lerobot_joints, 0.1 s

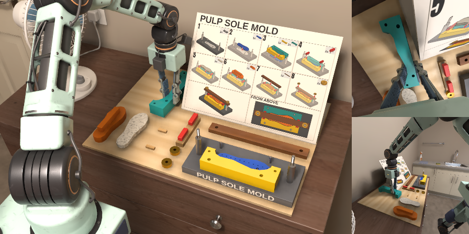R joints -23 49 -30 86 28 53 -8, 595 36 53, 0 1 -100, -13 -99 0, 24. Torso joints 412. Base. Camera -317 -475 896, 65 36 -67, 42 -90 -8
{"j1.pos": -22.8, "j2.pos": 48.9, "j3.pos": -29.5, "j4.pos": 85.6, "j5.pos": 28.1, "j6.pos": 53.2, "j7.pos": -7.7, "grip.pos": 18, "t1.pos": 411.8, "forward.pos": 0.0, "left.pos": 0.0, "turn_left.pos": 0.0}

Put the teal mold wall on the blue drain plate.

{"j1.pos": -24.3, "j2.pos": 45.4, "j3.pos": -30.5, "j4.pos": 86.5, "j5.pos": 26.3, "j6.pos": 55.5, "j7.pos": -6.7, "grip.pos": 11, "t1.pos": 412.1, "forward.pos": -0.1, "left.pos": -0.1, "turn_left.pos": 0.0}
